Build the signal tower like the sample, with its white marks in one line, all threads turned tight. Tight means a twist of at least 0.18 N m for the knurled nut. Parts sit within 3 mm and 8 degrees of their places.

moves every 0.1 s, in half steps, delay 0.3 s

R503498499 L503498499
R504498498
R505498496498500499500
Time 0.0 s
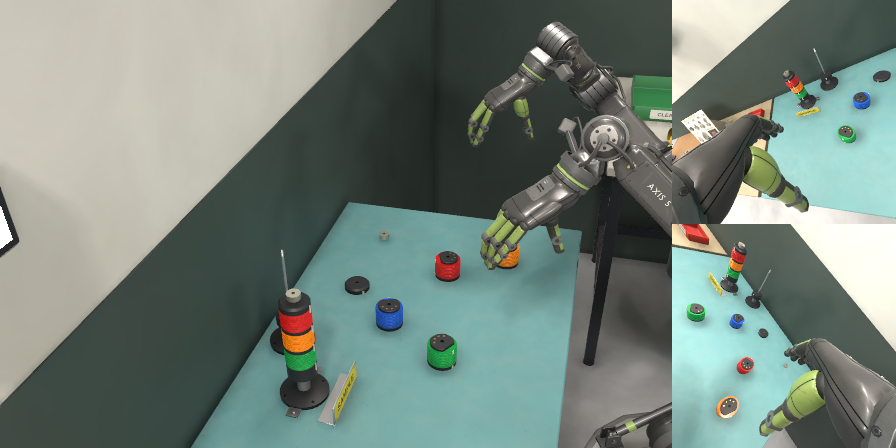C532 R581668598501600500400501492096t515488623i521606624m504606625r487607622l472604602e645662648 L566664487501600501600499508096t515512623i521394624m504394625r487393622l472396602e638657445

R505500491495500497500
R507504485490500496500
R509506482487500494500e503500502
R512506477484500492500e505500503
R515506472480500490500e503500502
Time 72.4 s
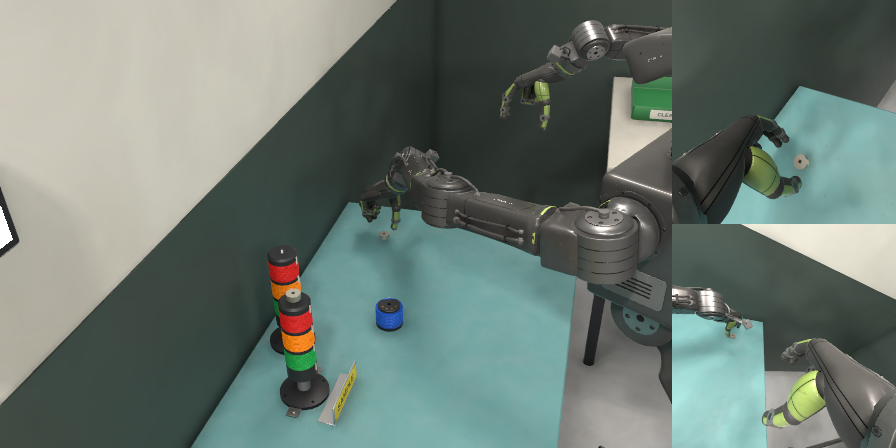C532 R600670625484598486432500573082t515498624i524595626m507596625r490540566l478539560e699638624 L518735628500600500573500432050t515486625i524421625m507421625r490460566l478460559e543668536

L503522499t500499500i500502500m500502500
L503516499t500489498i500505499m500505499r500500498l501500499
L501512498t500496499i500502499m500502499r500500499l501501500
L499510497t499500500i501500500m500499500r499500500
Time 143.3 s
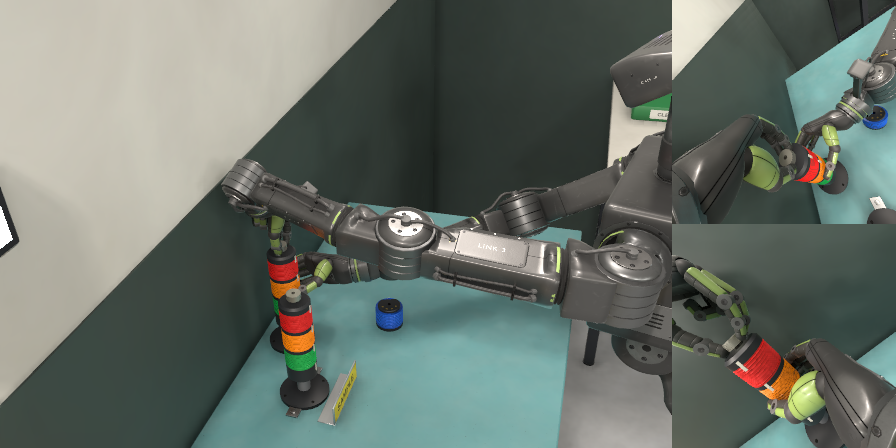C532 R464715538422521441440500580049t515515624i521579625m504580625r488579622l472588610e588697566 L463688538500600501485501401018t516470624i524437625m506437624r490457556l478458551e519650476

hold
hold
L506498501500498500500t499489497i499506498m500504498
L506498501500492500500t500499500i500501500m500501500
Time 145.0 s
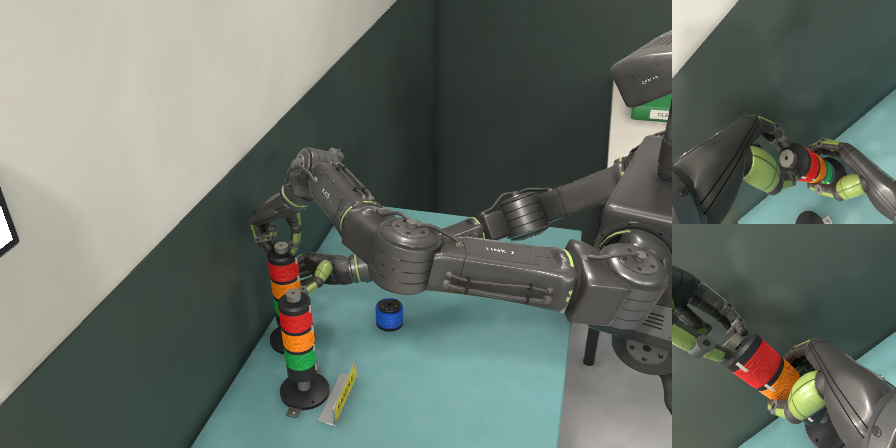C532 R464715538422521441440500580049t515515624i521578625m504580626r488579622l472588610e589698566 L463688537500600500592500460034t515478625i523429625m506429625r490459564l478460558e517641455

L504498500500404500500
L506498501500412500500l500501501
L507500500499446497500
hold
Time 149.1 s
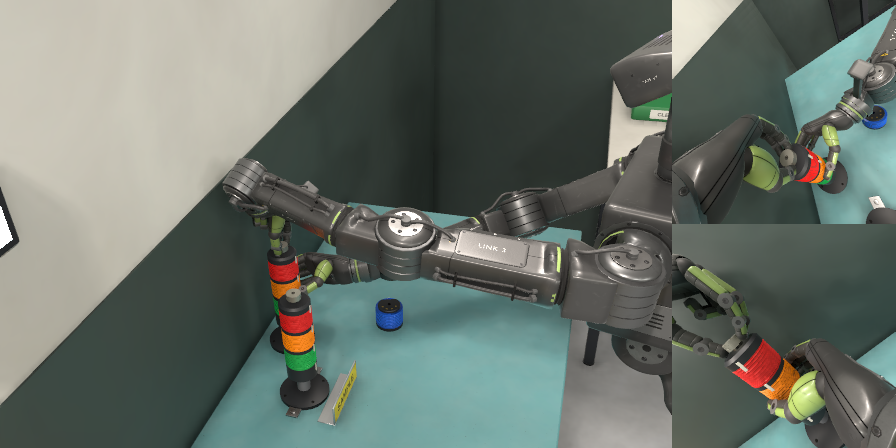C532 R464715538422521441440500580049t515515624i521578625m504580626r488579622l472588610e589698566 L463688538500600500486500401019t515471624i524437625m507438625r490457556l478458551e519649475

L506496499500434500500t500505500r500502504l501502503
L506496499502422501500r500504505l501502506
L504496500502418501500t500501500r500502506l500501504
L504498500503416499500r500500504e502472478
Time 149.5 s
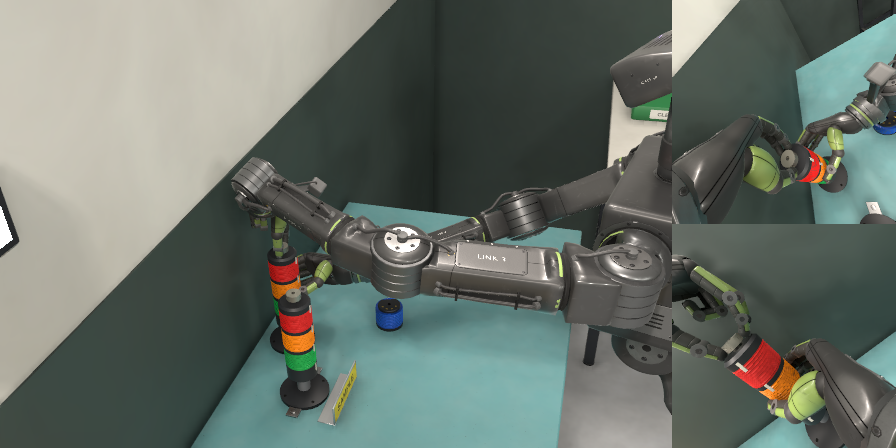C532 R464715538422521441440500580049t515515624i521578625m504580626r488579622l472588610e589698566 L463688538500600499506499400027t515476624i524433625m507434625r490457556l478458551e516651464

L504498500503414499500t500499500r500499503l500500502
L504498500500410500500r500500502
L504496500500406500500r500500502e508468545
L504496500500404500500r500500502l500500502
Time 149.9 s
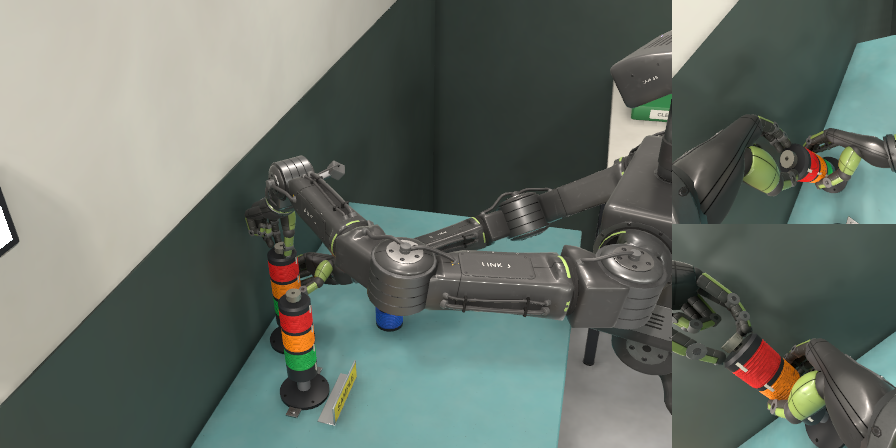C532 R464715538422521441440500580049t515515624i521578625m504580626r488579622l472588610e589698566 L463688538500600500561500421034t515479624i524429625m507429625r490460563l478460556e516647453

L504496500500404500500
L503498499500404500500l501500501
L503498499500404500500l501501501e525498605
L506500501500406500500
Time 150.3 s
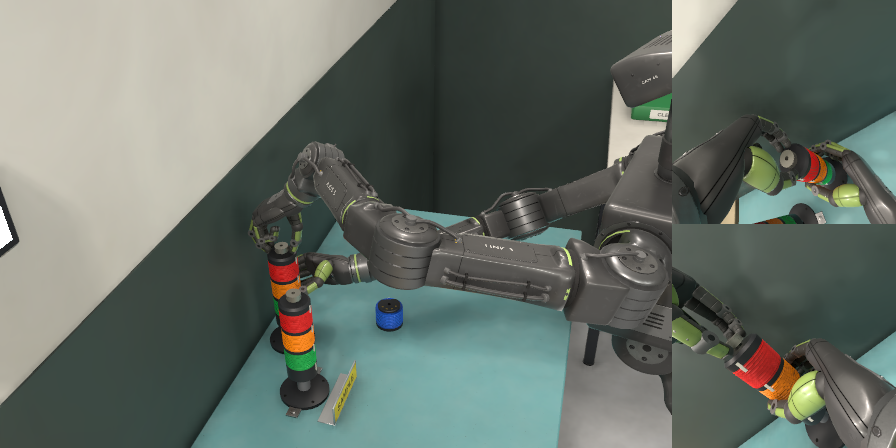C532 R464715538422521441440500580049t515515624i521578625m504580626r488579622l472588610e589698566 L463688537500600500597500478034t515478624i524429625m507429625r490459565l478460558e517640460

L509496501500428500500
L509500501498466499500
hold
L504500498500500500500
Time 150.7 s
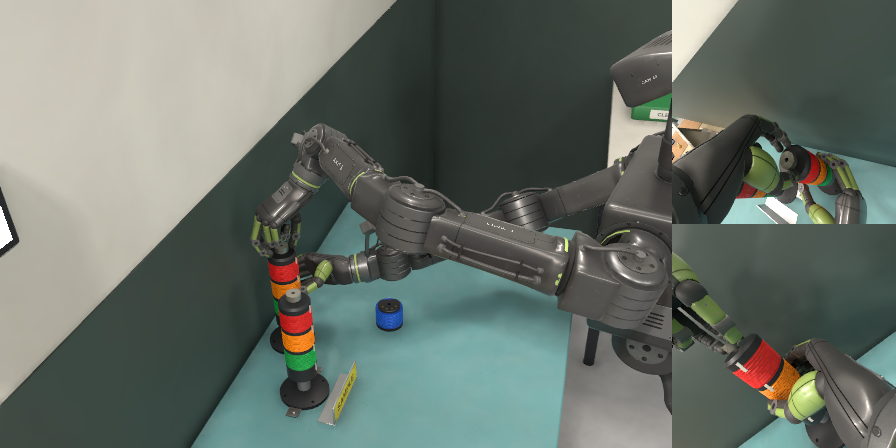C532 R464715538422521441440500580049t515514624i521578625m504580626r488579622l472588610e589698566 L463688537500600500588500547034t515478624i524429625m507429625r490459566l479461560e522640480

hold
L504498500500500500500
Lt500489500i500510501m500511501
L502496501t500495499i500501500m500501500
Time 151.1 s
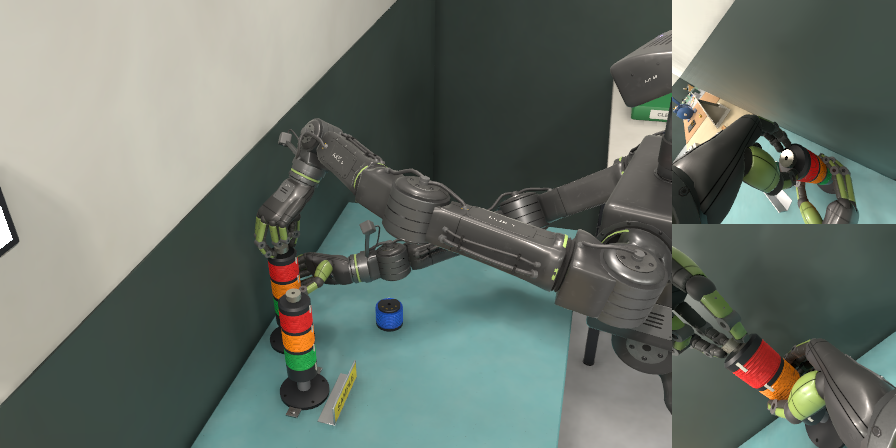C532 R464715538422521441440500580049t515514624i521578625m504580626r488579622l472588610e589698566 L464688537500600500580500560034t515478624i524429625m507429625r490459566l479461560e524641486

Lt501482495i499507498m499507497r500500498l500500498
Lt500499499i500504499m500503499r500501500l500500499
L503498499500502500500t501485496i499510498m500509498r500500499l500500499
Lt503473490i498515496m500515495r500500497l500499498
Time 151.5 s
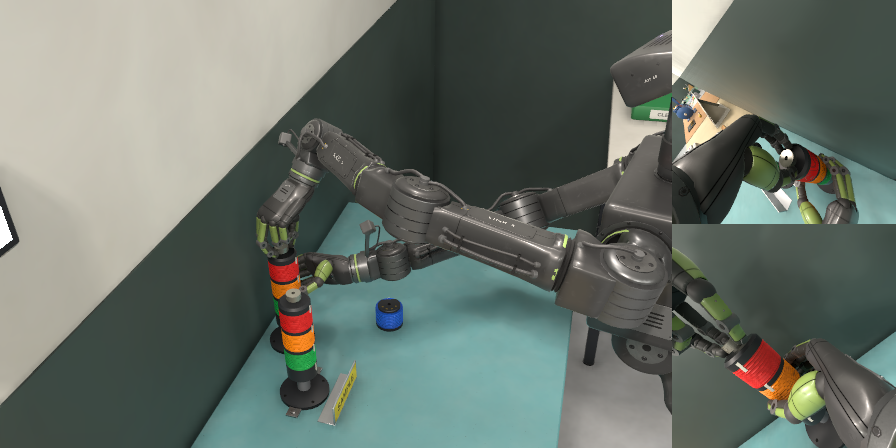C532 R464715538422521441440500580049t515515624i521578625m504580626r488579622l472588610e589698566 L464688537500600500580500560023t515473625i524435626m507435626r490459566l479461560e524641486

L503496499500510500500t505462483i497518494m499517493l501499497
L503496499500528500500r500500497
L503496499500552500500r500500497l501499498
L503498499500572500500l500500498e476490421
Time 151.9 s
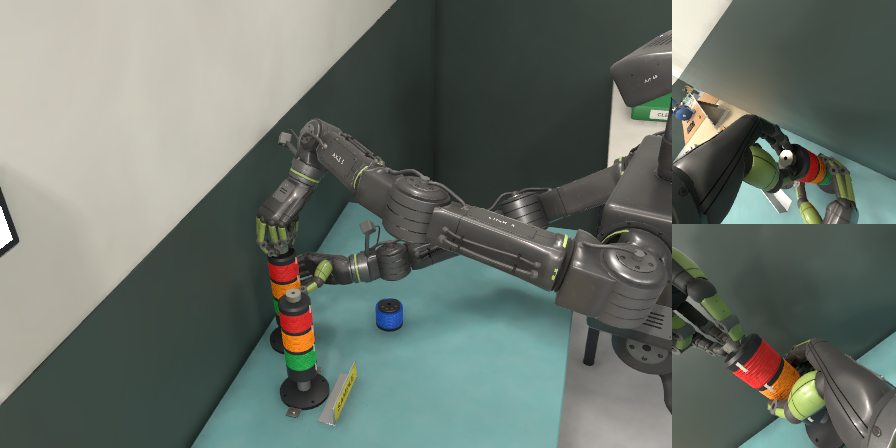C532 R464715538422521441440500580049t515515624i521578625m504580626r488579622l472588610e589698566 L463688538500600500581500559018t515471624i524438625m507437624r490460564l479461558e524641486

L503498499502586501500t504466485i498516494m499515493r500500497l500500498
L503498499500590500500t503468486i498515494m499514493r500499497l500500498
L502498501500590500500t503470488i498514495m500513494l500499498
L502498504501590498500t502472489i497513495m500511495r500499498l500499498e490518440
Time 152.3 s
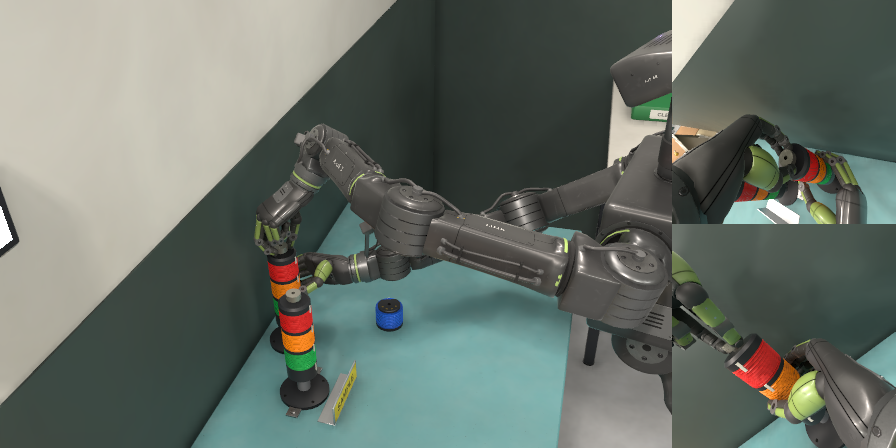C532 R464715538422521441440500580049t515515624i521578625m504580626r488579622l472588610e588697566 L463688538500600500596500527017t516470624i523438625m506438624r490460561l479460555e520639474

L503496502500570500500t502473490m500510496r500499498
L502496501502534501500t502474490i497512496l500499499
Lr499499499l500499499
hold
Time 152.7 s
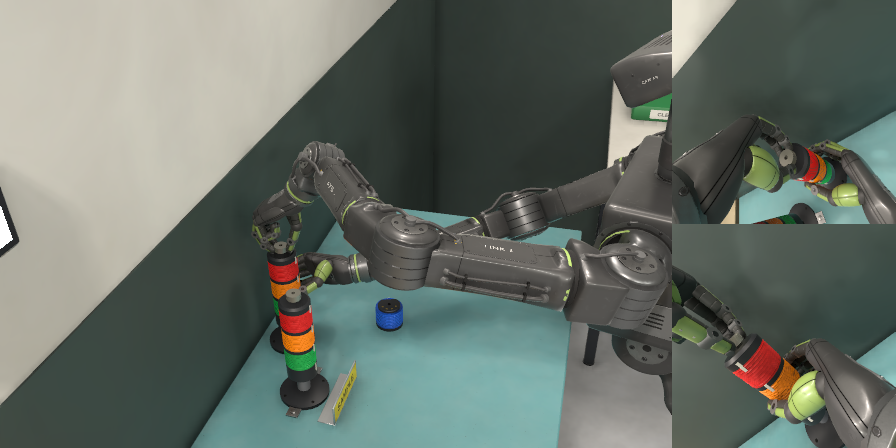C532 R464715538422521441440500580049t515515624i521578625m504580626r488579622l472588610e589697566 L463688538501600500592499461017t516470624i524438625m506438624r490459558l478459552e517641457

hold
Lt502473489i498514495r500499499
L503498499500508500500
L503498502500524500500
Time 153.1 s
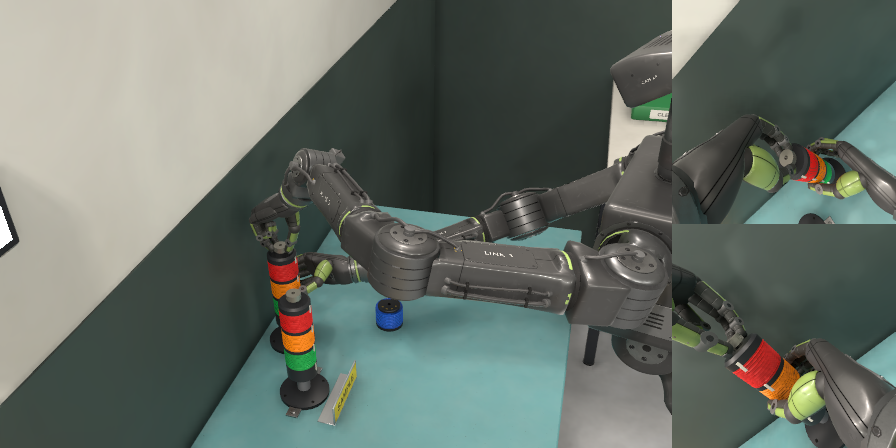C532 R464715538422521441440500580049t515515624i521578625m504580626r488579622l472588610e589697566 L463688538500600500585500448017t516470624i523437625m505438624r490458556l478458551e517643454

L503498502500526500500
Lt501472489m500511495
hold
Rt503540488i500479496m500487497
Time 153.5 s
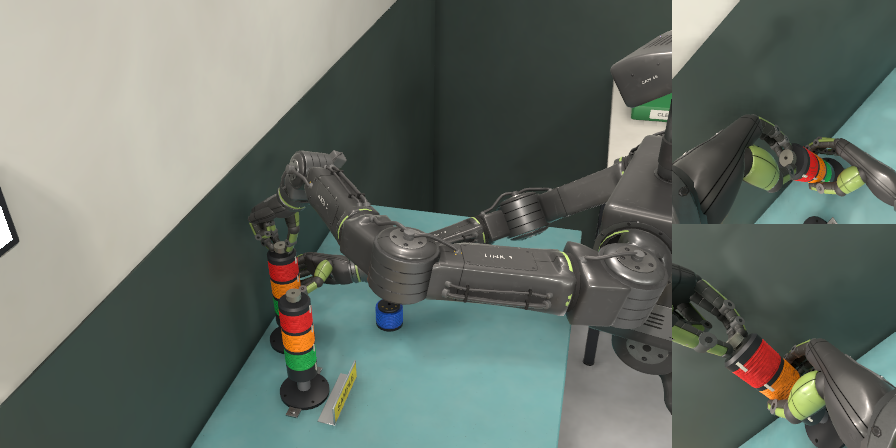C532 R464715538422521441440500580049t515515624i521578625m504580626r488579622l472588610e589697566 L463688538500600500579500439017t516470624i523437625m505438624r490457556l478458551e516643454

hold
L502498501500510500500
L503498499500524500500
L503498499500524500500
L504498500500514500500
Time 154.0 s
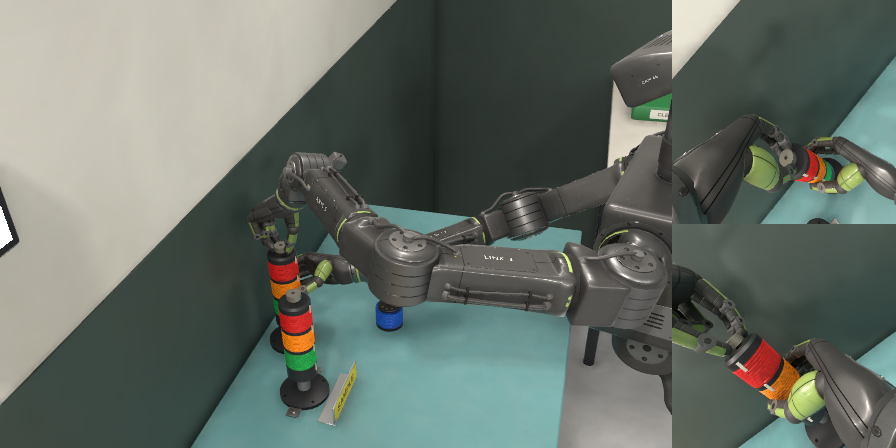C532 R464715538422521441440500580049t516515624i521578625m504580626r488579622l472588610e589697566 L463688538500600500578500437017t516470624i523437625m505438624r490457556l478458551e516644453

hold
hold
hold
Lt500472489
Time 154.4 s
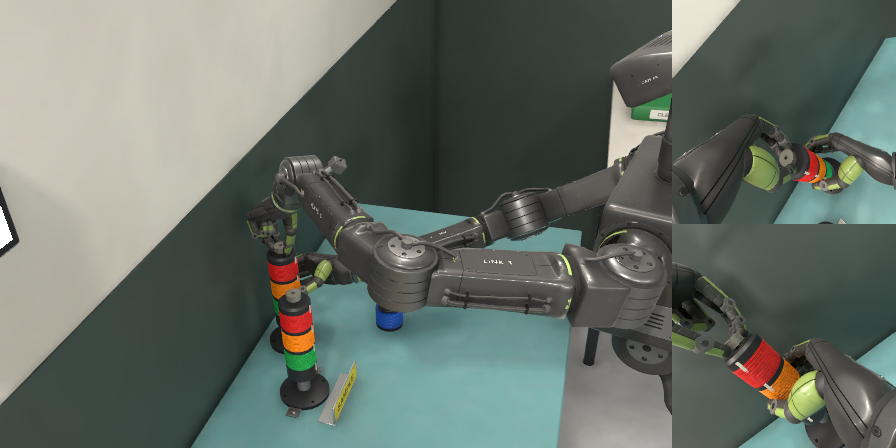C532 R464715538422521441440500580049t516515624i521578626m504580626r488579622l472588610e589698566 L463688538500600500568500427017t516470624i523437625m505438624r490457556l478458551e516646452

L502498501499508502500
L503498502499524502500
L503498502500526500500
hold
hold
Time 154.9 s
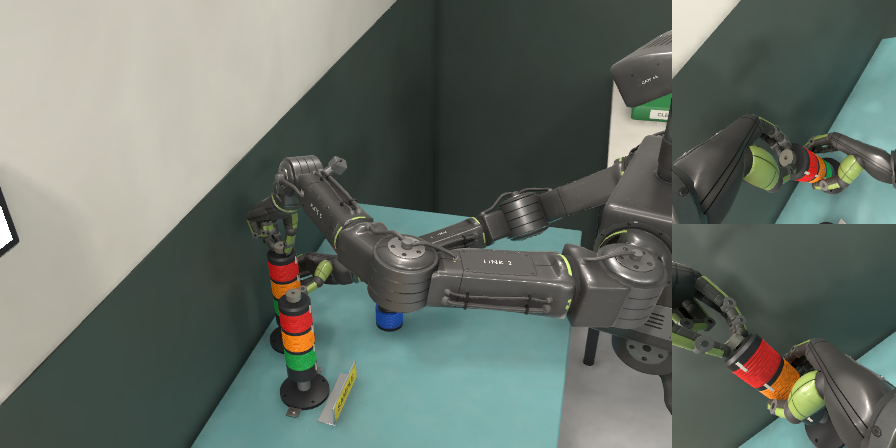C532 R464715538422521441440500580049t516515624i521579626m504580626r488579622l472588610e589698566 L463688538500600500566500425017t515470624i523437625m505438624r490457556l478458551e516646452

hold
L504498500500516500500
L504498500500530500500
L502498501500522500500
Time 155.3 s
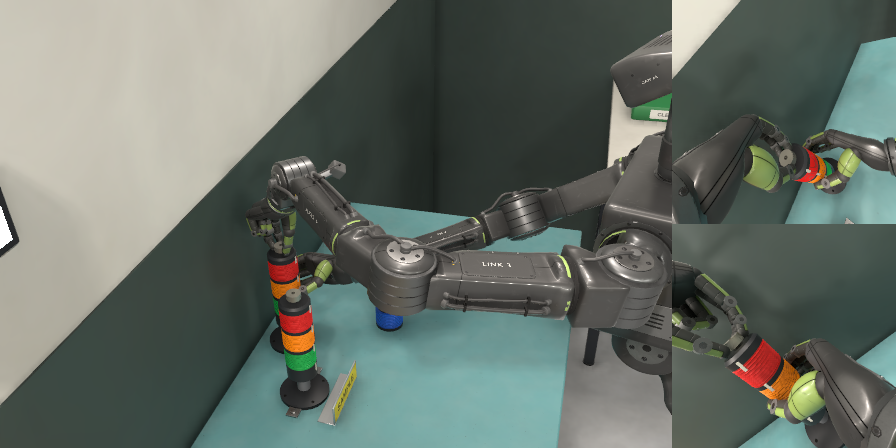C532 R464715538422521441440500580049t516515624i521578626m504580626r488579622l472588610e589698566 L463688538500600500557500418017t515470624i523437625m505438624r490457556l478458551e516647452

hold
Lt499472489
L504498500
hold
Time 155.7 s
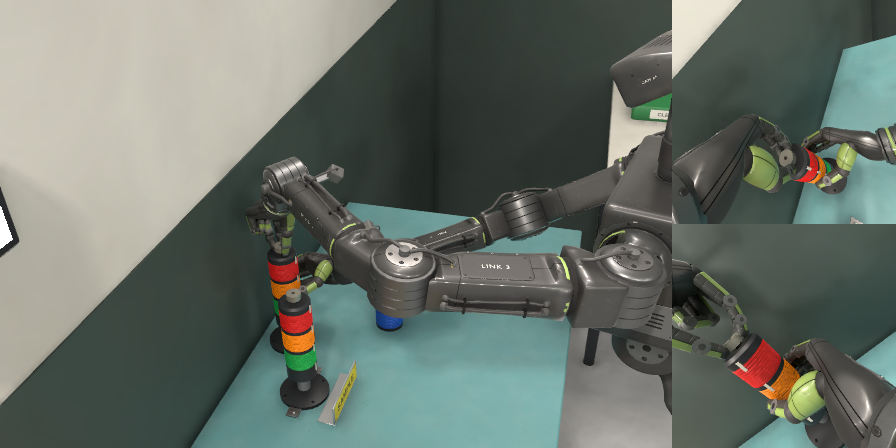C532 R464715538422521441440500580049t516515624i521578626m504580626r488579622l472588610e589698566 L463688538500600501545500411017t515470624i523437625m505438624r490457556l478458551e516649454

L503498499500502500500
L503498502500516500500
L503498502500528500500e501502517
L504498500500522500500
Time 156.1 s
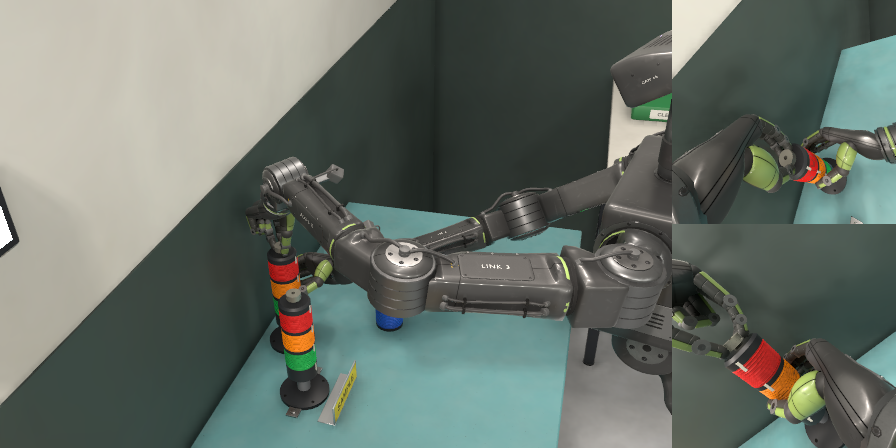C532 R464715538422521441440500580049t516515624i521578626m504580626r488579622l472588610e589698566 L464688538500600501545500411017t514470624i523437625m505438624r490457556l478458551e516649453

hold
hold
L503498502499516502500
L503498502499528502500
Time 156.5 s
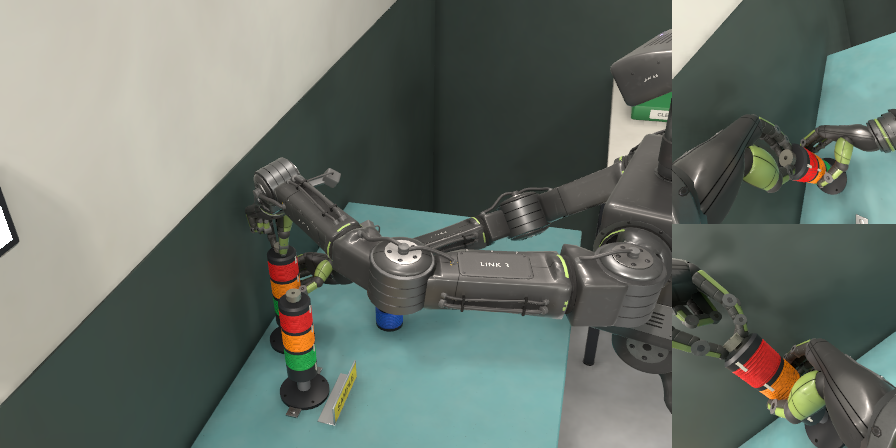C532 R464715538422521441440500580049t516515624i521578625m504580626r488579622l472588610e589697566 L463688538500600501533501405017t514470624i523437625m505438624r490457556l478458551e516649455

L503498502500522500500
L504498500
hold
hold
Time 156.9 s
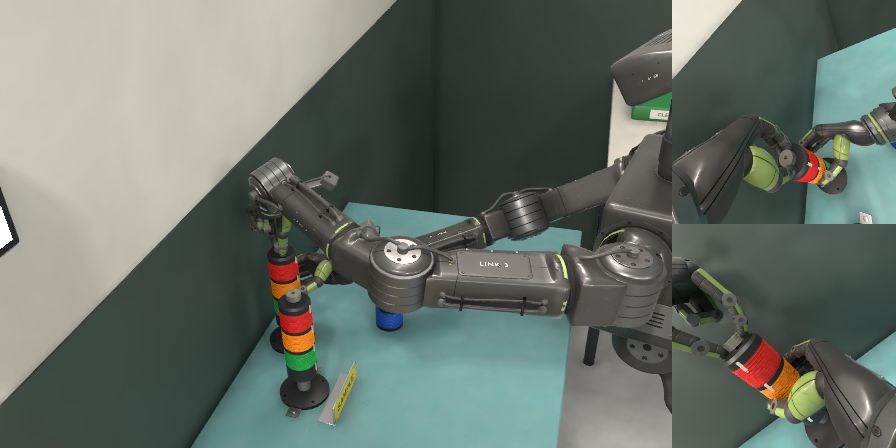C532 R464715538422521441440500580049t516515624i521578626m504580626r488579622l472588610e589697566 L463688538500600500522500403017t514470624i523437625m505438624r490457556l478458551e516650458

hold
L502498501498516499500
L503498502498528499500
Rt501540487m501486496 L505498503500522500500
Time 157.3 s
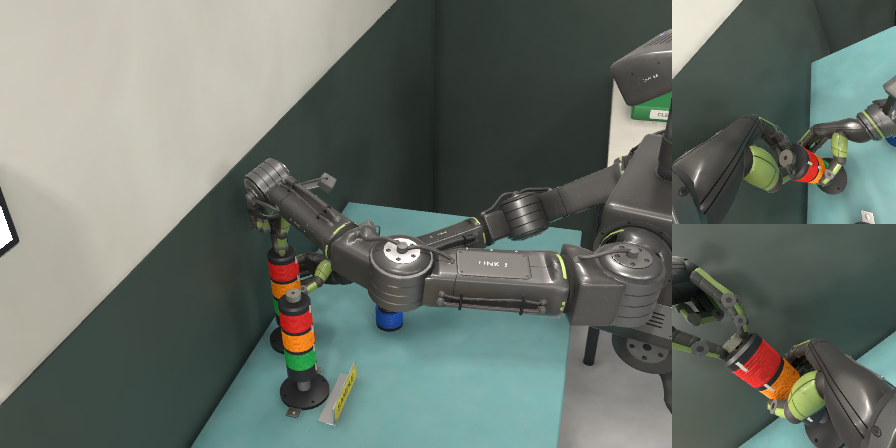C532 R464715538422521441440500580049t516515624i521578625m504580626r488579622l472588610e589697566 L464688538500600501519501402017t514470624i523437625m505438624r490457556l478458551e516650458

L504498500
hold
hold
hold
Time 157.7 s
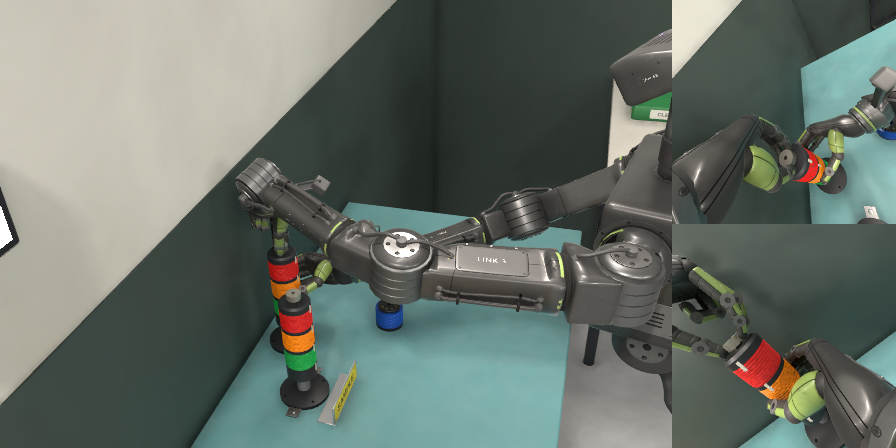C532 R464715538422521441440500580049t516515624i521578625m504580626r488579622l472588610e589697566 L463688538501600500506500400017t514470624i523437625m505438624r490457556l478458551e516651463

L504498500499516502500
L504498500499528502500
L505498503500522500500
L506498501
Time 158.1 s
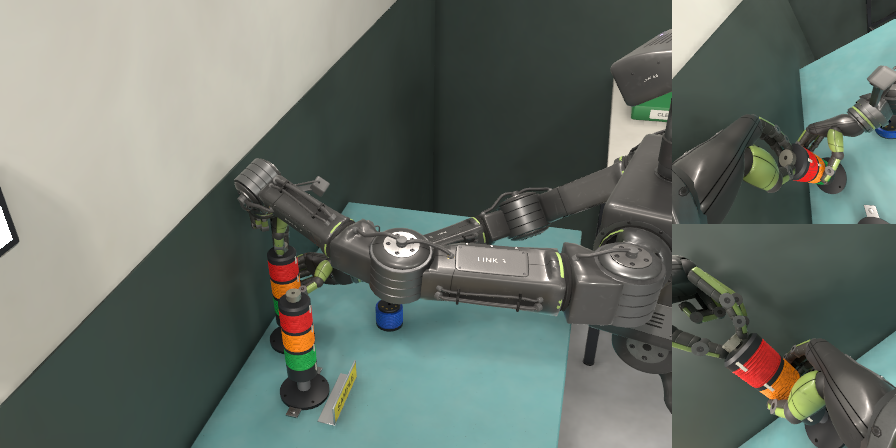C532 R464715538422521441440500580049t516515624i521578625m504580625r488579622l472588610e589697566 L463688538501600500505500400017t514470624i523437625m505438624r490457556l478458551e516651463

hold
Lt501472489i498515494
hold
hold
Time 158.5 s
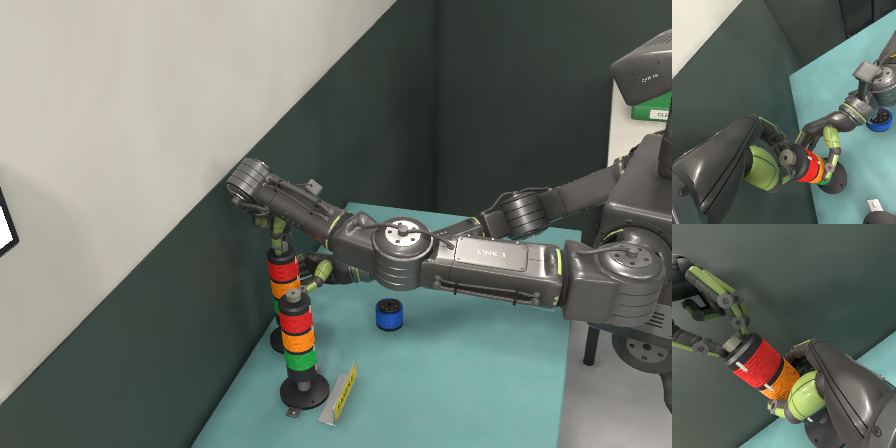C532 R464715538422521441440500580049t516515624i521578625m504580625r488579622l472588610e589697566 L463688538500600500491500400017t514470624i523437625m505438624r490457556l478458551e517650470

L506498501500504500500
L506498501500508500500
L504498500500508500500t502471488
L506498499500508500500
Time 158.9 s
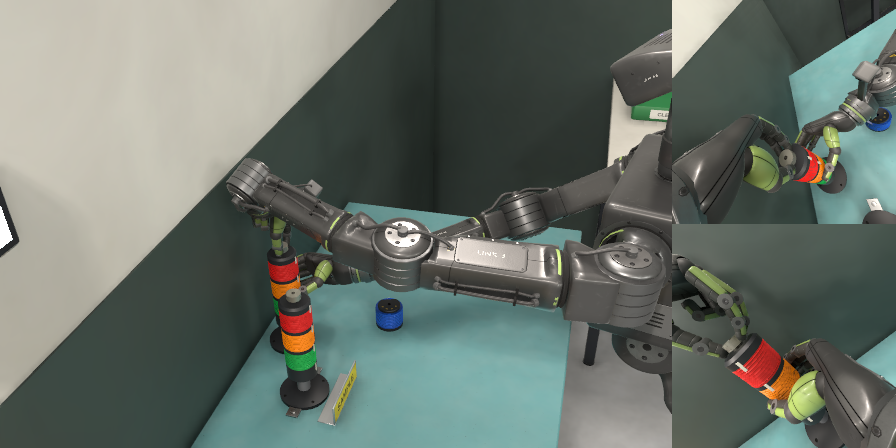C532 R464715538422521441440500580049t516515624i521578625m504580625r488579622l472588610e589697566 L463688538500600500491500400017t514470624i523438625m505438624r490457556l478458551e517650470

L507498500
hold
hold
L504498500500498500500t500477492i498512496m500509496
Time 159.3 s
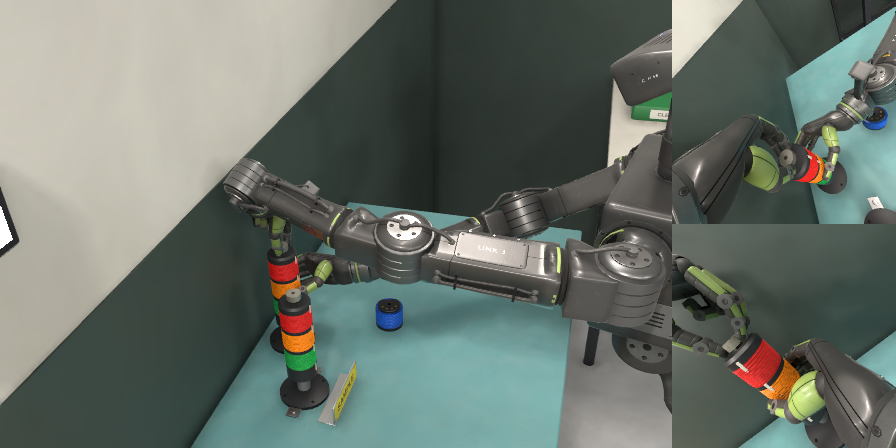C532 R464715538422521441440500580049t516515624i521578625m504580625r488579622l472588610e589697566 L463688538501600500486500401017t515470624i523437625m505438624r490457556l478458551e519650474

L504498500499494502500t500492498i499504499m500503499
L504498500499478502500t500501500i500499500m500499500
L504498498500460500500t500503500i500497500m500497500
L502498497502440501500t500504500i500495500m500495500e488500420
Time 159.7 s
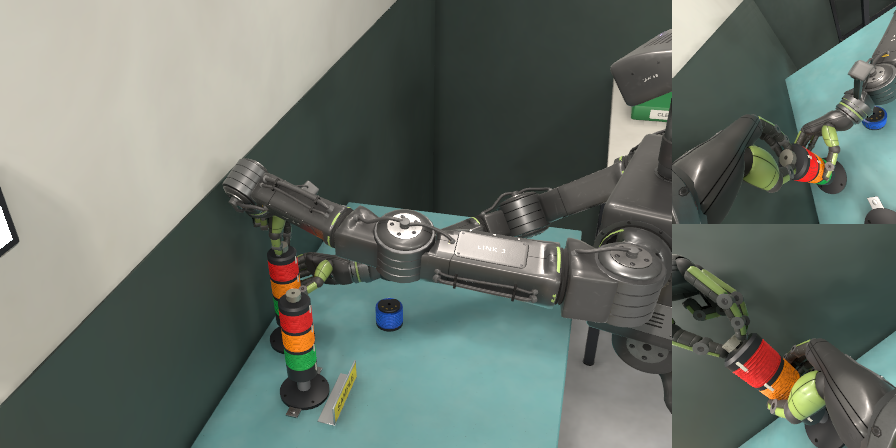C532 R464715538422521441440500580049t516515624i521579626m504580625r488579622l472588610e589697566 L463688538501600500487500401017t515470624i523437625m505438624r490457556l478458551e519650474

L504498498502424501500t500506500i500492500m500492501r500502504l501502503
L507496500502418501500t500505500i500494500m501494501r500501503l500501503
L505496503502416501500t500503500r500502507l501502505
L503496502500416500500m501498500r500501504l500501503
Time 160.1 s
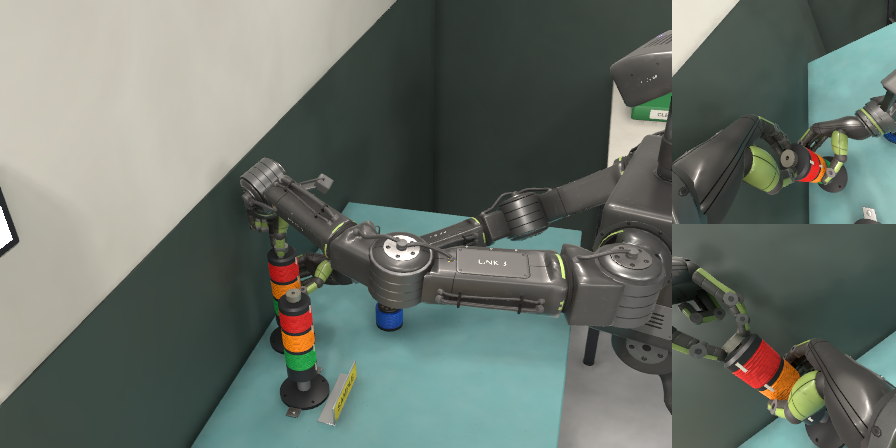C532 R464715538422521441440500580049t515515624i521578626m504580625r488579622l472588610e589698566 L463689538500600499522499403025t515475624i523434625m505434624r490457556l478458551e516650460

L502496501501422498500t500499500e506466513
L503496502502450501500r500500502l501501503
L503496499r500500502l501501503
Lr500500502
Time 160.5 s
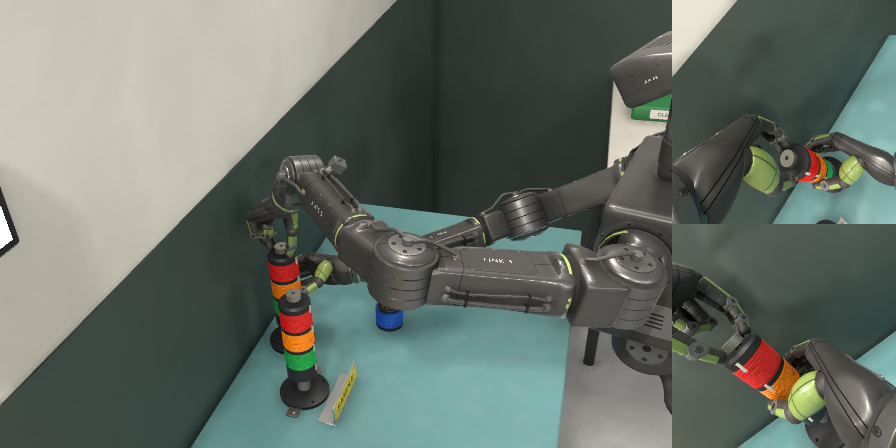C532 R464715538422521441440500580049t515515624i521578626m504580625r488579622l472588610e589698566 L463688538500600500575500433034t515478624i523429625m506429625r490460562l478460556e516645453

Lr500500502
Lt500495500i500504500m500505500r500500502l500500501
Lt500489500i500510500m500511500
L505498503t500489500i500511500m500511500
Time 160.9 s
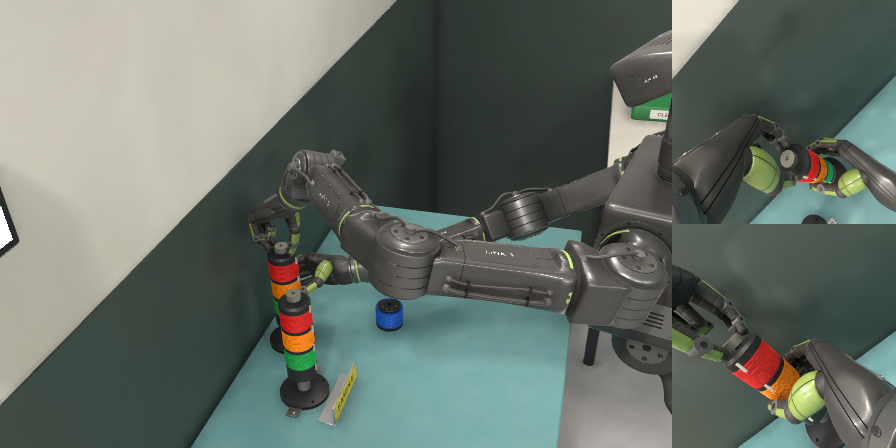C532 R464715538422521441440500580049t515515624i521578626m504580625r488579622l472588610e589697566 L463688537500600500584500445034t515478624i523429625m506429625r490460564l479461559e517642454

Rt503540487m500487497r501493499 Lt500499500i500501500m500500499
Lt502488496i499502499m500501498r500500498l500499498
L502498501501502498500t504473489i498508496m499508495r500500497l501500497
L502498501501504498500t505465483i498514494m499514493
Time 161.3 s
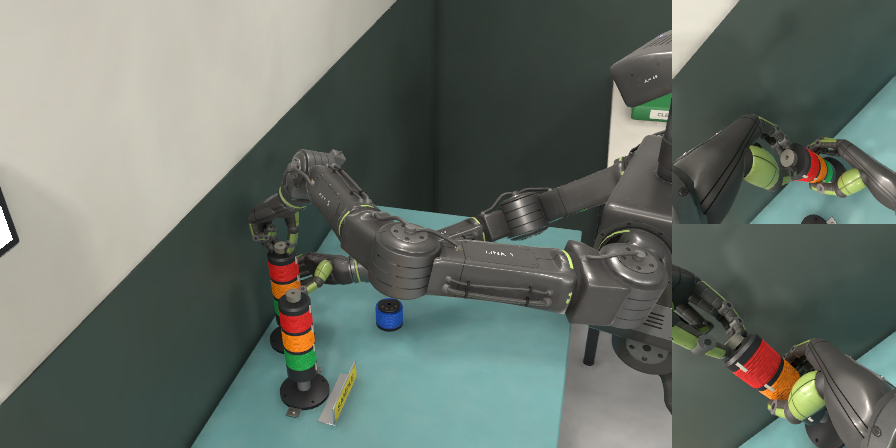C532 R464715538422521441440500580049t515515624i521578626m504580625r488579622l472588610e589697566 L463688538500600500584500445020t515472625i524436625m506438625r490460566l479461560e517642454

L502496501500516500500t504468485i498515494r500500497l501499497
L503496502500532500500t504467485i498519493m500516493r500500497l501500497
L503496502500552500500t504469486i497521493m500514494
L504496500500564500500m500513495r500500497l500500498
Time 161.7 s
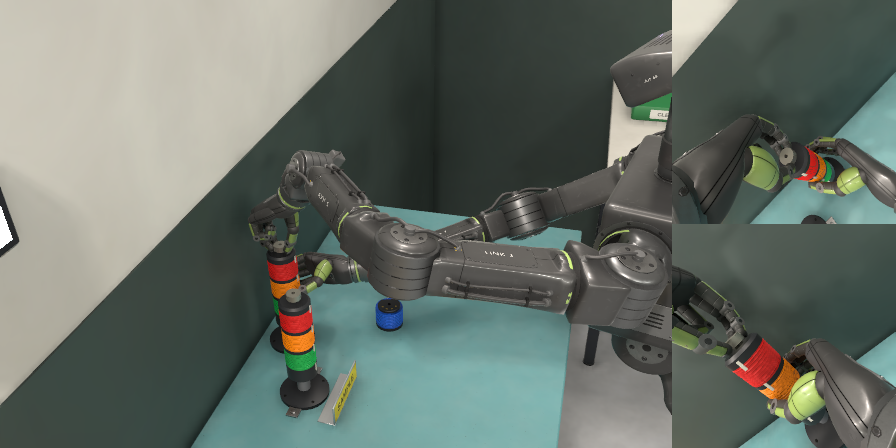C532 R464715538422521441440500580049t516515624i521579626m504580625r488579622l472588610e589697566 L463688538501600500582499443016t515467623i523434625m506438623r490460563l479461557e517642454

L503496502502544501500t502471488i497519494m499509497l500500498
Lt501468485i498522492m499510495r500499497
Lt500468485l500499498
L506498501500502500500t499468485
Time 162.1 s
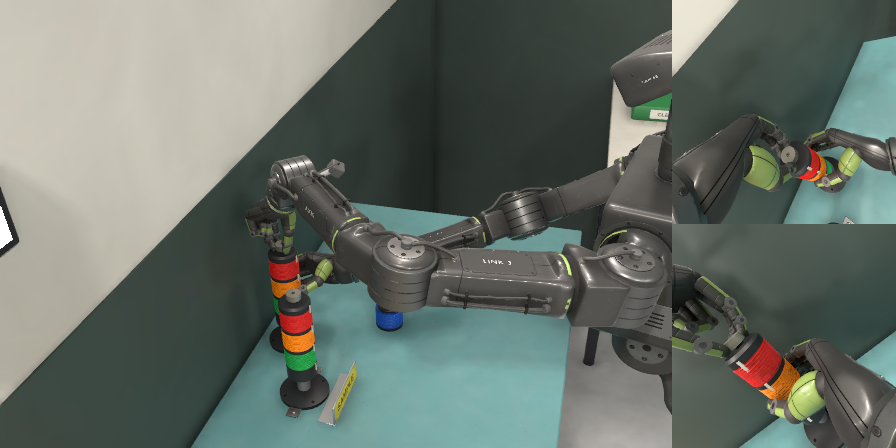C532 R464715538422521441440500580049t516515624i521579626m504580625r488579622l472588610e589698566 L463688538501600500555500417015t518468623i523434625m506441623r490460560l479461554e516646453

Lm500509496r499499499
hold
Lr499499499l500499499
L505498503499502502500
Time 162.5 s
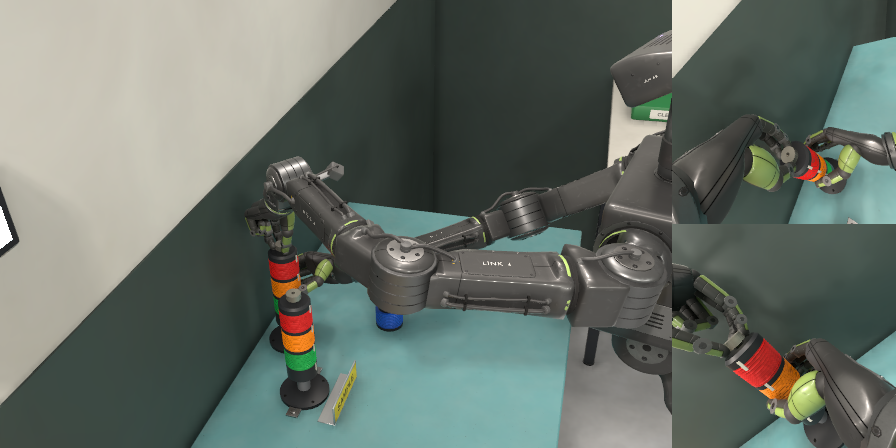C532 R464715538422521442440500580049t516515624i521579626m504580625r488579622l472588610e589698566 L463688538501600501553500415014t517467623i524434625m505442622r491459557l479460552e516647453

L505498503499506502500
L506498501500508500500t504468485i496525491m501510496r500499499
L508498503498508499500t511475489i497519494m500508497
L506498501498504499500t509483492i499510497
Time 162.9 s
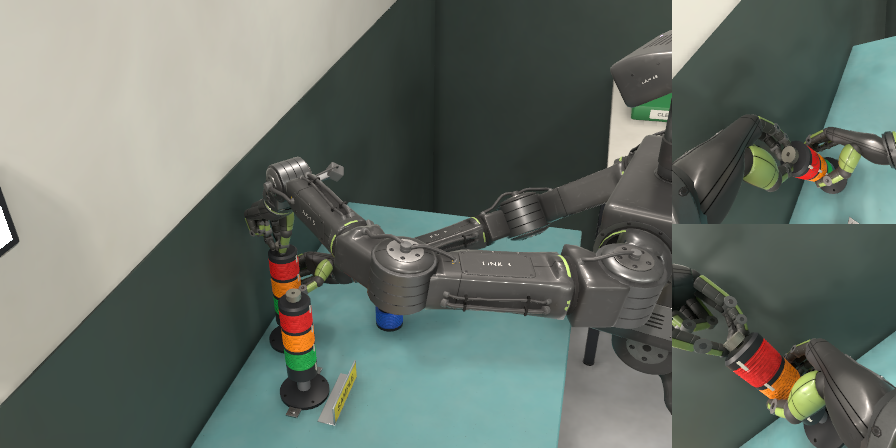C532 R464715538422521442440500580049t516515624i521578626m504580625r488579622l472588610e589698566 L463688538500600500552500414008t510463622i524434625m505445622r490458556l478459551e516647453

Rt504542488i498483496m500489498r500494499 Lt508486494m499510496
L507498500t507490496i499507498m500509497r500499500
Lt506495499i499504499m501506499
Lt506500501i499501500m501504500l500499500
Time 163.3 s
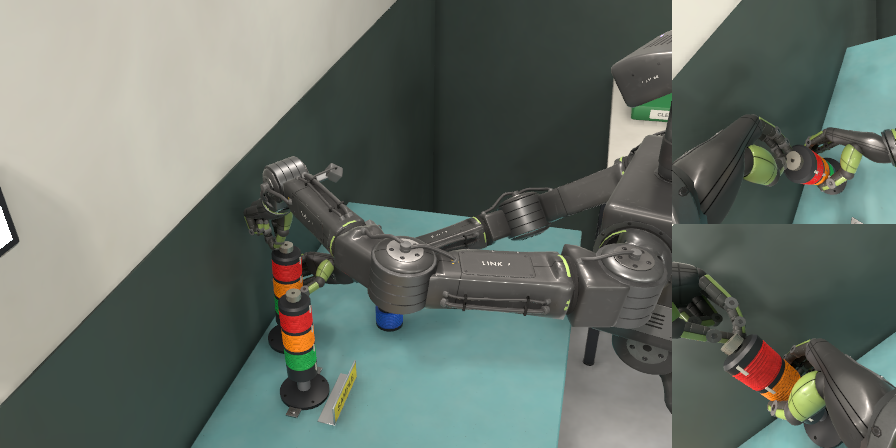C532 R464714537422521441439499579049t514513624i522576625m504579625r489578621l472588610e589698566 L463688538500600500548500412000t510452619i523445623m505444623r490457556l478459551e516648454

L507494500t506503502m500503500
L507488500t505504503i500500501m500502500
L509480501t505505503i501499501m500501500r500501501l501501501
L509476501t505506502i501498501r500501502l501501502
Rt506543487 Lt505505502r500502503l501502503
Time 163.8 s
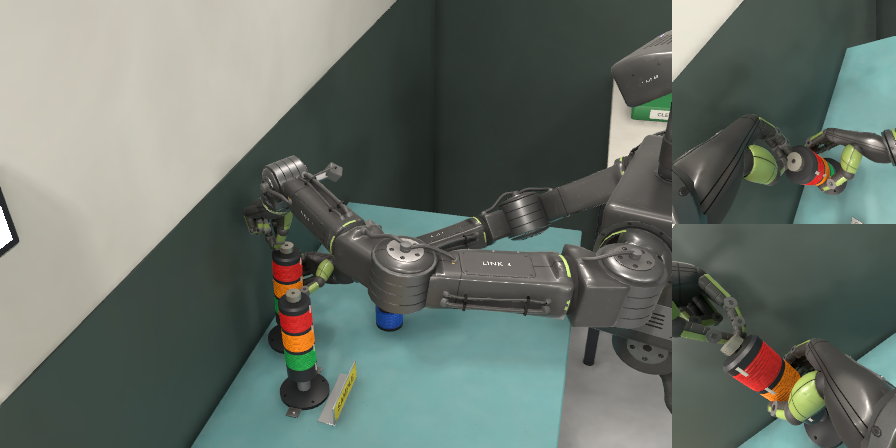C532 R464714537422521441439499579049t514513624i521576625m504579625r488578621l472588610e589698566 L463688538500600500548500412000t510454620i523445624m506444624r490457556l478458551e516648454

L507492500t505506501i500499500m500498500r500501504l501501504
Lt502507502i500498501m500496501r500501505l500501505
Lt500505501r500501504l500501504
hold
